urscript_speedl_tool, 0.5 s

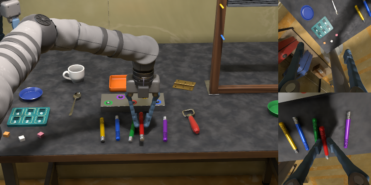R 3 860 1192, -3 100 -3, 100 3 3, 12. L -383 626 1241, 0 100 0, 69 0 -72, 124. Camera 905, 0 53 85, 100 1 0

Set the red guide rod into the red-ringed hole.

speedl(in_tool([0.079, -0.013, -0.059, 0.20, 0.85, -0.27]), a=5) # right
rq_move(255) # right
speedl(in_tool([0.000, 0.000, 0.000, 0.00, 0.00, 0.00]), a=5) # left
rq_move(0) # left
